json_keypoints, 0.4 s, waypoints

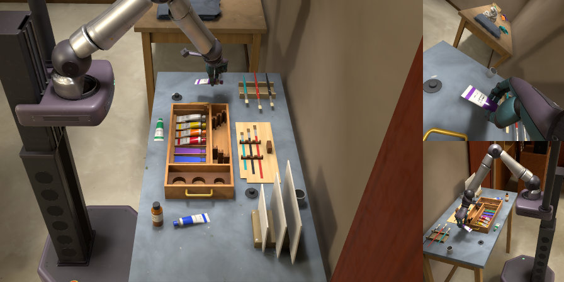R 501 294 112, 4 1 -100, 19 98 2, 22, tips 16 27 124, 23 66 125, 6 63 125, -10 41 57, -21 40 52. Base. Camera 446 -1165 1108, 3 74 -67, 100 -2 2
{"arm": {"points": [496.1, 292.8, 231.9, 497.3, 273.2, 111.6, 505.2, 314.9, 112.4], "thumb": [15.6, 26.9, 124.2], "index": [23.3, 65.6, 124.9], "middle": [5.7, 63.2, 125.2], "ring": [-9.9, 41.1, 56.9], "little": [-21.3, 40.4, 52.0]}, "base": [0.0, 0.0, 0.000]}

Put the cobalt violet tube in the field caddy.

{"arm": {"points": [457.2, 155.1, 238.6, 466.5, 143.3, 118.7, 468.7, 170.9, 119.3], "thumb": [16.2, 43.3, 119.8], "index": [22.5, 58.6, 123.0], "middle": [5.4, 53.6, 121.4], "ring": [-10.3, 42.4, 55.8], "little": [-21.4, 41.6, 50.8]}, "base": [-0.1, 0.2, 0.000]}
